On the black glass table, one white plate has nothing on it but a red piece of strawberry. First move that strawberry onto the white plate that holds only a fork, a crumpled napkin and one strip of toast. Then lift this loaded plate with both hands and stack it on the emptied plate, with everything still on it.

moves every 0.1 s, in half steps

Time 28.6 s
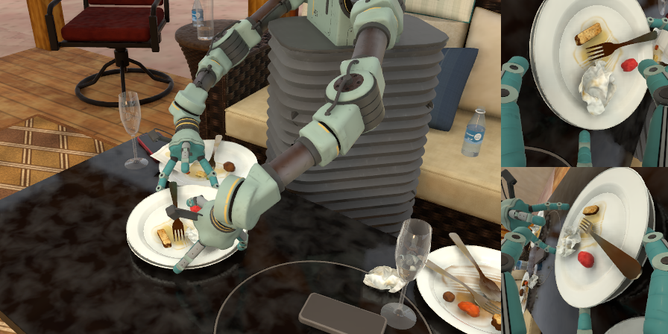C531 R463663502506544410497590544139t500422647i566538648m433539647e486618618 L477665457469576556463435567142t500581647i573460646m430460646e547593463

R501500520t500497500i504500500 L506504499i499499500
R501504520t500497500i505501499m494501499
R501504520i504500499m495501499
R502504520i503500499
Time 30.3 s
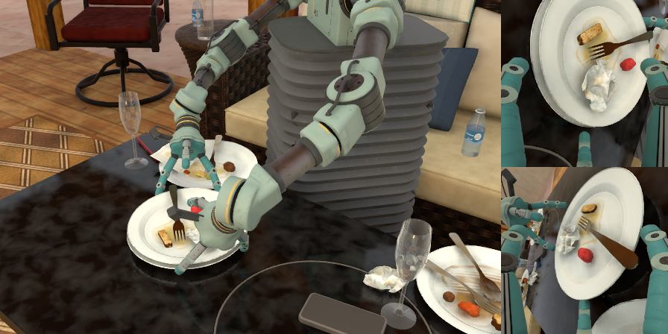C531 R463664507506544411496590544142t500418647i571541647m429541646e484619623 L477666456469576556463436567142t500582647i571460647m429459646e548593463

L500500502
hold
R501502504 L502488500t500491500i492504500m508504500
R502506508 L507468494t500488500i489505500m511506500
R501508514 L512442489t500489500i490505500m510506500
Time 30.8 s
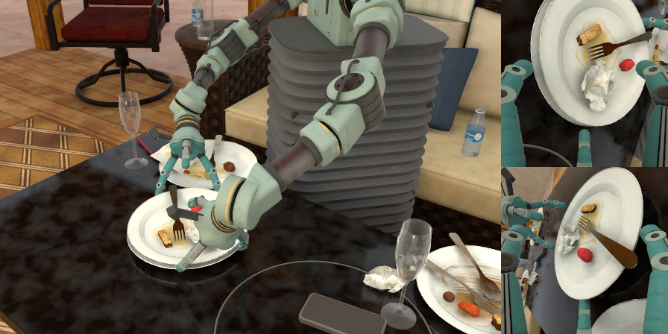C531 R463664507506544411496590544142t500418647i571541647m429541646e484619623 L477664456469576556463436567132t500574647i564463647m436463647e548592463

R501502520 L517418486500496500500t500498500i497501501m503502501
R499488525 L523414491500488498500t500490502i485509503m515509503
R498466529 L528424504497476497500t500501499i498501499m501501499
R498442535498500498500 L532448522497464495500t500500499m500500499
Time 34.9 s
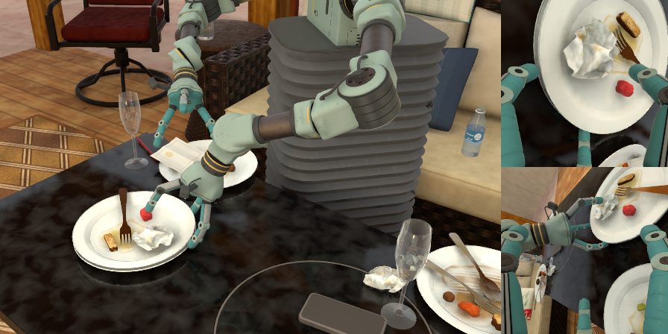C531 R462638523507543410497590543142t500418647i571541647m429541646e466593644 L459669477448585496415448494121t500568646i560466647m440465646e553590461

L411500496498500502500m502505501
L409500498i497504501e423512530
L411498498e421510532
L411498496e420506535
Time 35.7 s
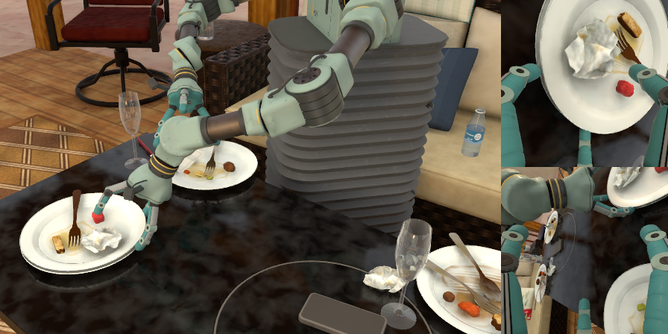C531 R462638523507543410497590543142t500418647i571541647m429541646e466593644 L433669476448585496415448494120t500568646i559467647m440466647e530593471

L474498502m503504500
hold
Li497502501
Lm503503501
hold
L509492502t500508500i505498501m496499501
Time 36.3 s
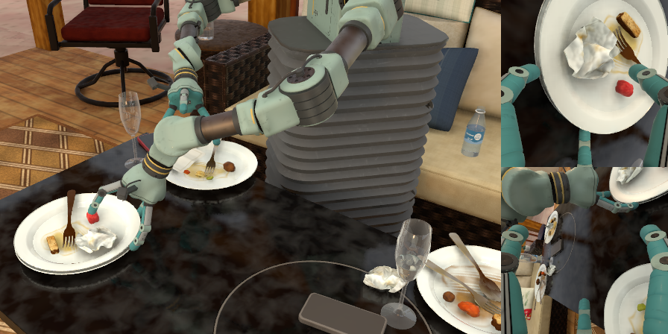C531 R462638523507543410497590543142t500418647i571541647m429541646e466593644 L431669476448585496415448494121t500568646i559466646m440466646e528594472

L525482502501500504500t500512501i512494501m489495501
L544460504i513493500m487494500
L561434505t500506499i507496499m492495499
L565410506t500503499m498498499
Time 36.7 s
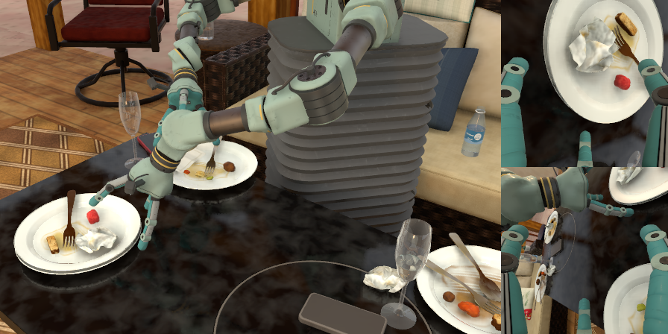C531 R462638523507543410497590543142t500418647i571541647m429541646e466593644 L436663476446584496416446494142t500580647i572459647m428460647e533591468

L565400506i499500500m501499500
L559406507502500500500t500501500
L548422505
L534446505
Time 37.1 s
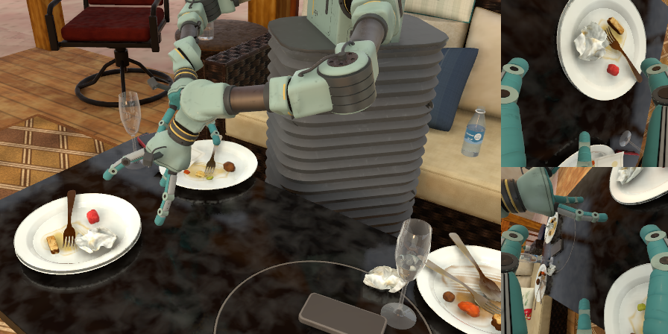C531 R462638523507543410497590543142t500418647i571541647m429541646e466593644 L445648477446584496416446494142t500582646i571459647m429459647e544583462

hold
hold
hold
hold
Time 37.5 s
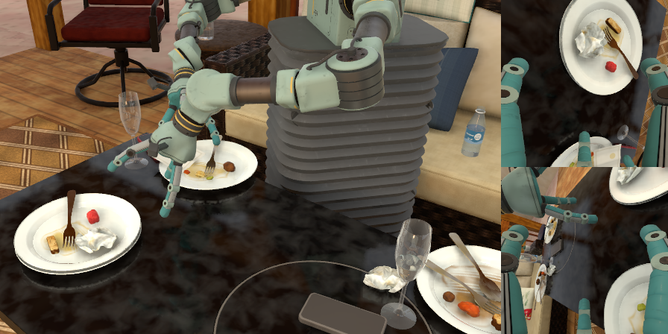C531 R462638523507543410497590543142t500418647i571541647m429541646e466593644 L447645477446584497416446494142t500582646i571459647m429459647e546581461

hold
hold
hold
hold
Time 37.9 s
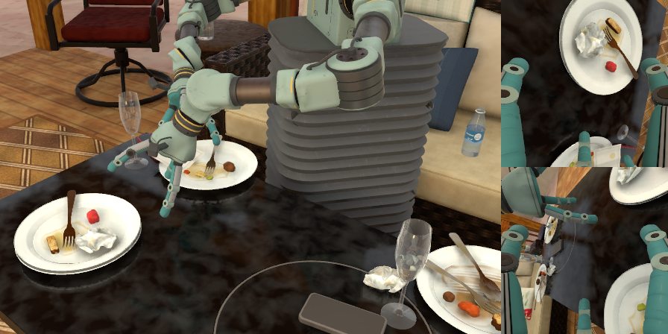C531 R462638523507543410497590543142t500418647i571541647m429541646e466593644 L448645477446584497416446494142t500582646i571459647m429459647e546581461

hold
hold
hold
hold
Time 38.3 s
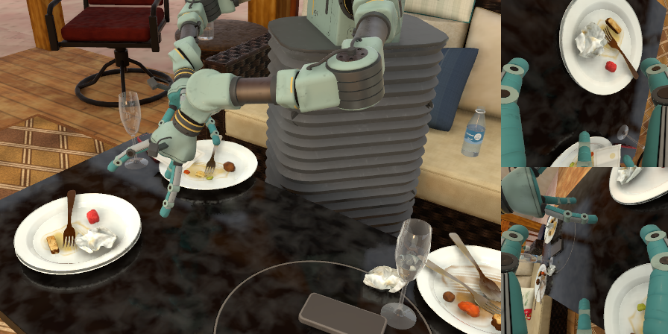C531 R462638523507543410497590543142t500418647i571541647m429541646e466593644 L448645477446584497416446494142t500582646i571459647m429459647e546581461

done
